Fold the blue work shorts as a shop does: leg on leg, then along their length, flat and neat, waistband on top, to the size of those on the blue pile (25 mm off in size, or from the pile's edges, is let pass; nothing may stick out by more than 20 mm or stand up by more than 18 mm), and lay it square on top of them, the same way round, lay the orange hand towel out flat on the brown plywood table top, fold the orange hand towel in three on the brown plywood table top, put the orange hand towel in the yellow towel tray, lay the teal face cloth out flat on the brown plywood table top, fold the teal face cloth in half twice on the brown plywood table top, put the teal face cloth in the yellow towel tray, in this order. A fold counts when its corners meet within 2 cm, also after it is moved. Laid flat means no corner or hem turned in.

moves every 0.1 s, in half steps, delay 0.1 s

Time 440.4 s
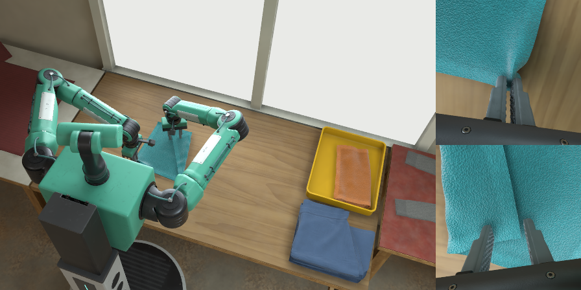C553 R465938586500600500401500483037e527843528 L423936552500600500467500406006e342850585

R500502498
hold
R500500498500500500493
R502498498
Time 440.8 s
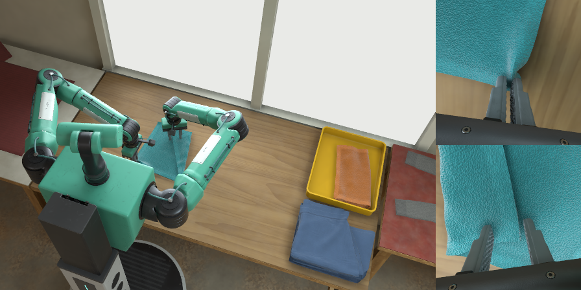C553 R465939587500600500401500483032e526844528 L423936552500600500467500406006e342850585

R506498498500500500493
R508500498
R508502498500500500494
R506500500
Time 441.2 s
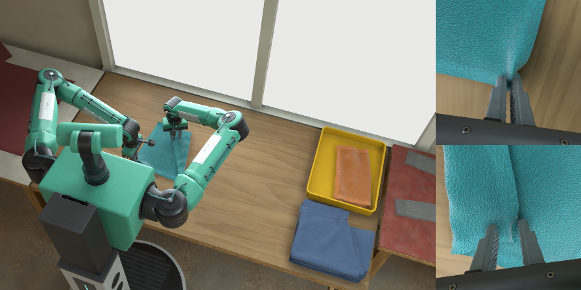C553 R466939586500600500401500483019e527844528 L423936552500600500467500406006e342850585

R506500500500500500494
R508500500
R508502498500500500494
R508502500500500500494
